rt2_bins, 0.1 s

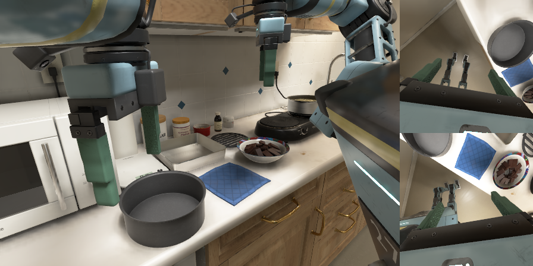R 246 -355 330, 0 0 -100, 0 -100 0, 110. L 431 -30 260, 0 0 -100, 0 -100 0, 110. Camera 302 191 382, 19 -93 -33, -98 -18 -4

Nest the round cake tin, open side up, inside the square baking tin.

0 128 128 128 128 128 128 93 128 128 128 128 128 128 0
